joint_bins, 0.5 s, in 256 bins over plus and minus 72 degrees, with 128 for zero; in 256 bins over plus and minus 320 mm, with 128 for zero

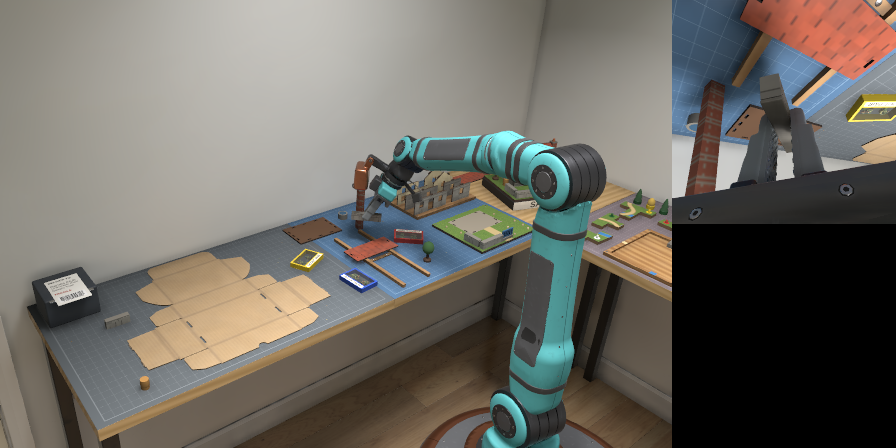R joints 10 -2 112 31 55 -70, 692 -18 93, 36 36 -86, -71 70 0, 13. Base. Camera -553 1078 942, 69 -55 -47, -61 -79 3

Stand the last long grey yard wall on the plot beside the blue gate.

153 129 126 129 154 83 18 128 128 128
